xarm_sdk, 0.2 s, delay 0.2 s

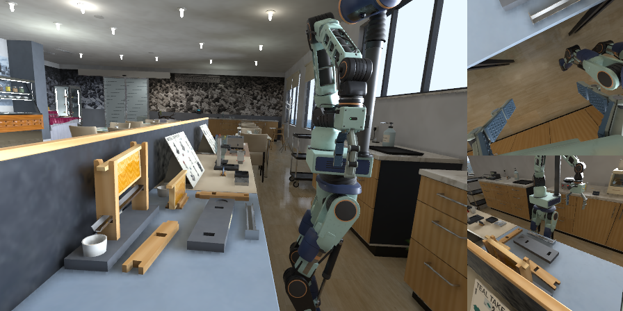R 48 429 251, 0 0 -100, 0 -100 0, 138. Base. Camera 231 1198 408, 18 -97 -17, -98 -18 4
arm.set_servo_cartesian([48.0, 429.4, 251.0, -180.0, 0.0, 0.0])
arm.set_gripper_position(850)
base.move(0.0, 0.0, 0.0)

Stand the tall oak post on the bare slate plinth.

arm.set_servo_cartesian([47.8, 429.5, 250.8, -180.0, 0.0, 0.0])
base.move(-9.8, 67.1, 2.7)
